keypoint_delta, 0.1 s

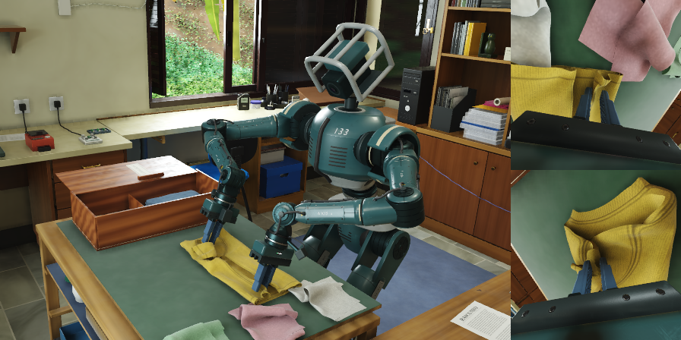R -120 716 1421, -34 91 -25, 74 42 53, 16. L 36 730 1183, -30 93 -22, -76 -38 -54, 16. Base. Camera 764, 1 32 95, 100 -3 0

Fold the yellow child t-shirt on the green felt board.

R503487502497498498504501504 L504488503497498497505501502
